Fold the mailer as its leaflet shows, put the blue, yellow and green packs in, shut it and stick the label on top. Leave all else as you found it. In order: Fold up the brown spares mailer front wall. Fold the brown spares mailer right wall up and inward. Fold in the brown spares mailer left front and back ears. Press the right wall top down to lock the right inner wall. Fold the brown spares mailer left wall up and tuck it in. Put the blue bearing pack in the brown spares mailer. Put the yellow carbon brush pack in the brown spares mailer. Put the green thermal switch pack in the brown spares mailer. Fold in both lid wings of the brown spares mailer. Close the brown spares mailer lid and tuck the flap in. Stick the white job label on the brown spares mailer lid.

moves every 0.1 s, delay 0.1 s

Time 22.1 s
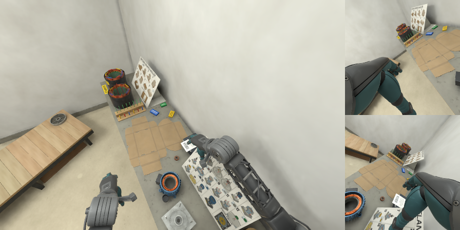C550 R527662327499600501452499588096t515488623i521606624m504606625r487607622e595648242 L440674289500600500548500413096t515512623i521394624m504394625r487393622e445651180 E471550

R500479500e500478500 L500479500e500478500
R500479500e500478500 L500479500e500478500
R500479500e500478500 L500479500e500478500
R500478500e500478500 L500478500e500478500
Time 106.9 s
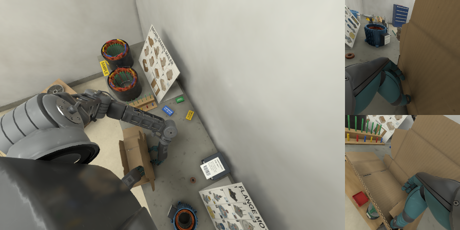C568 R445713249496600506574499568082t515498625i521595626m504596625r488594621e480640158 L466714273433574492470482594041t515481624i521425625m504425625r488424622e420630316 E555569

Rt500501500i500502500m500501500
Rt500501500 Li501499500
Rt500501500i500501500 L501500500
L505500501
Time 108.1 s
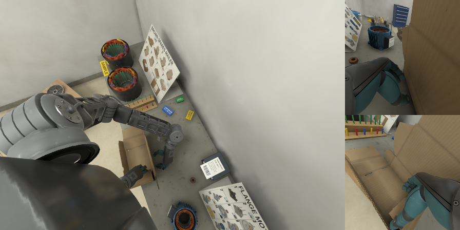C568 R445711249481598492574520564087t515496625i521598626m504598625r488597621e479639158 L474714268433573492470482594042t515481624i521424625m504425625r488424622e426633312 E555569

R495499498499503501500t500493499i500506499m500507500r500506500
R495500498500504499500t500495499r500505500
R496501499501503499500r500505500
R498501500502501498500r499506500
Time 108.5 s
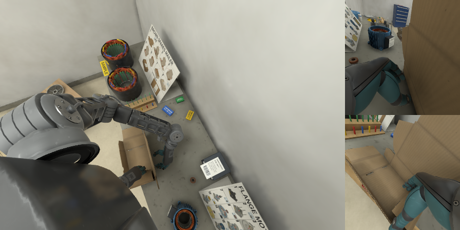C568 R443710248480598492577521560096t515488623i521604625m504605626r488605621e477639159 L473714268433573492470482594042t515481624i521424625m504425625r488424622e426633312 E555569

Rr499505500
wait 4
Rr500499500
hold
Rr500498500
Rr500497501
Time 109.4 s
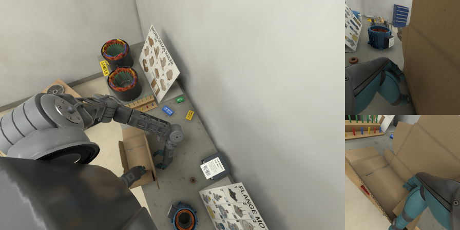C568 R443710249481598493577519560096t515488623i521604625m504606625r487609621e477638159 L473714268433573492470482594042t515481624i521424625m504425625r488424622e426633312 E555569

Rr500496501
Rr500496501
hold
Rr500497500
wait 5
Rr500500501
hold
hold
hold
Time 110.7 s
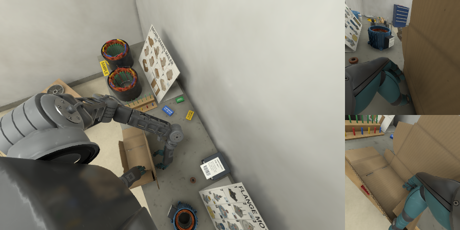C568 R443710248481598493577519560096t515488623i521604625m504606625r488606622e477638159 L473714268433573492470482594042t515481624i521424625m504425625r488424622e426633312 E555569

hold
Rr499501500
hold
Rr499501499
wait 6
Rr500501500
hold
hold
hold
hold
hold
Rr500499500
hold
Rr500499501
hold
hold
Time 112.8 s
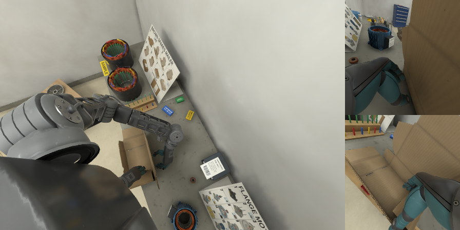C568 R443710248481598493577519560096t515488623i521604625m504606625r487607621e477638159 L473714268433573492470482594042t515481624i521424625m504425625r488424622e426633312 E555569

hold
hold
hold
hold
Rr500499500
hold
hold
Rr500499500
hold
hold
Rr500499500
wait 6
Rr500500499
Rr500500499
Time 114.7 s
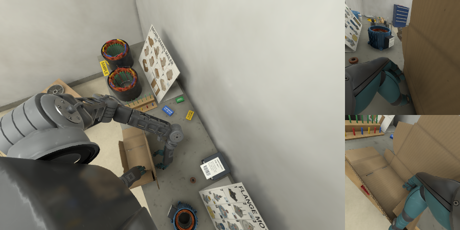C568 R443710248481598493577519560096t515488623i521604625m504606625r488607621e477638159 L473714268433573492470482594042t515481624i521424625m504425625r488424622e426633312 E555569

Rr501500500
Rr500500501
hold
hold
hold
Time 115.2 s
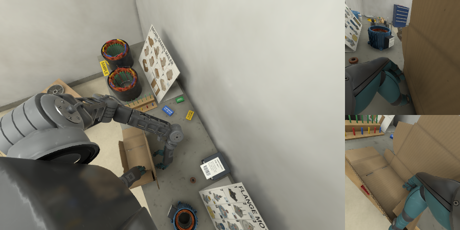C568 R443710248481598493577519560096t515488623i521604625m504606625r488607621e477638159 L473714268433573492470482594042t515481624i521424625m504425625r488424622e426633312 E555569

hold
hold
Rr499500500
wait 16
Rr499500501
hold
hold
hold
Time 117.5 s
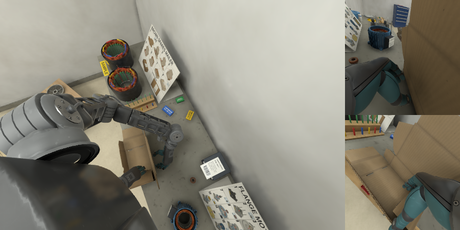C568 R442710248481598493577519560096t515488623i521604625m504606625r487607622e477638159 L473714268433573492470482594042t515481624i521424625m504425625r488424622e426633312 E555569

Rr499500499
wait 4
Rr500499500
hold
hold
hold
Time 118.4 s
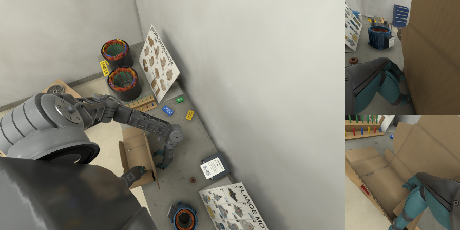C568 R443710249481598493577519560096t515488623i521604625m504606625r487607621e477638159 L473714268433573492470482594042t515481624i521424625m504425625r488424622e426633312 E555569

Rr500500501
Rr501500501
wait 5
Rr500499499
hold
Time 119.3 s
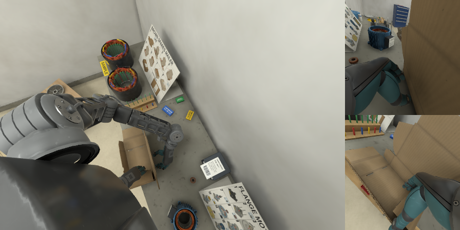C568 R443710248481598493578519560096t515488623i521604625m504606625r488607622e477638159 L473714268433573492470482594042t515481624i521424625m504425625r488424622e426633312 E555569

hold
Rr499500500
hold
hold
Rr499499501
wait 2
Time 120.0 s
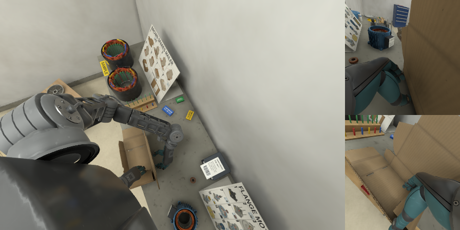C568 R442710249481598493577519560096t515488623i521604625m504606625r488607621e477638159 L473714268433573492470482594042t515481624i521424625m504425625r488424622e426633312 E555569

hold
hold
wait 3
R498502499501501498500 L498500499
R497503498503501495500 L496500498
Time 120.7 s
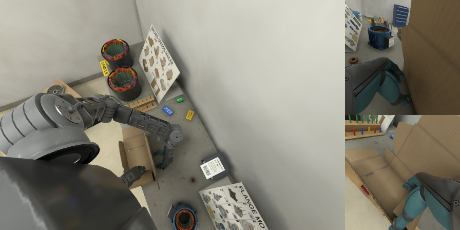C568 R443710249481598493578519560096t515488623i521604625m504606625r487606622e477638159 L473714268433573492470482594042t515481624i521424625m504425625r488424622e426633312 E555569

R496505498506500493500r500501500 L495500498
R497506498507500492500 L495500498
R499506498506500492500 L496500498
R500504499505500494500r500499500 L495500499
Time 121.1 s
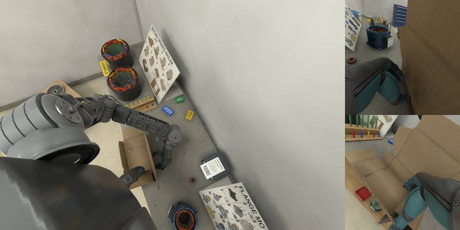C568 R442713248492600501579506561096t515488623i521604625m504606625r488607622e476638159 L472714267433573492470482594042t515481624i521424625m504425625r488424622e425633312 E555569

R503503500503500497500r500499500 L496500499
R506502500501500499500 L496500499
R509501501 L495500499
R509501501500499500500 L493500499500499500500
